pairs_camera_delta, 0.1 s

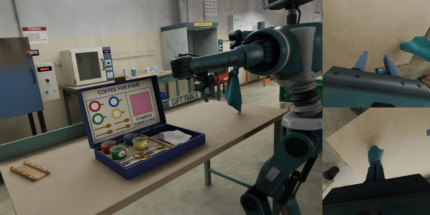R 445 -210 1395, 9 96 25, -89 19 -41, 2. L 265 -58 1292, 39 79 47, 68 -59 44, 46. Base. Camera 449, -10 -97 -24

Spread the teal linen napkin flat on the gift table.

R: position x=-8 y=-36 z=-11 rotation rx=+0.0 ry=+0.0 rz=-0.1 grip=-2 | L: position x=-3 y=-6 z=-1 rotation rx=+3.2 ry=-0.8 rz=-4.4 | base forward=+0 left=+0 turn_left=+0.0
